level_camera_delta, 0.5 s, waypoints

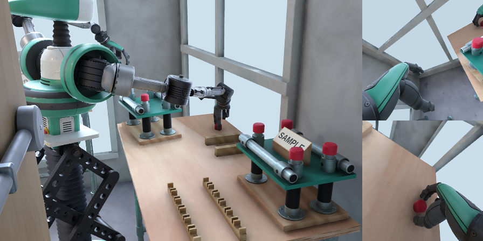R 163 546 1557, 0 100 0, 0 0 100, 52, tips 15 13 125, 24 80 125, 6 80 125, -10 40 66, -22 39 59. L -341 284 1818, 0 100 1, -85 0 -53, 87, tips 15 4 124, 24 -98 125, 6 -98 125, -10 -41 66, -21 -39 59. Base. Camera 566, -1 32 95, 100 3 0

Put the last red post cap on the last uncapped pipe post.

R500502500500498500491t500505499i500495500m500496500r500500500l500500499 L499500500500500500501t500501501i500500500m500500500l500500500 B500500500
